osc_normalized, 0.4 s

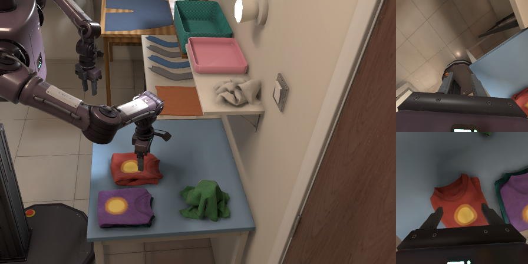R 475 -56 81, 0 4 -100, -30 -95 -4, 93. L 252 329 142, 0 0 -100, 76 -65 0, 41. Base. Camera 410 -1249 1203, 17 76 -63, 99 -14 9

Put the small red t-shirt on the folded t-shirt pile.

[-0.136, -0.102, 0.059, 0.036, 0.019, -0.345, -0.54, 0.000, 0.000, 0.000, 0.000, 0.000, 0.000, 0.25, 0.000, 0.000, 0.000]
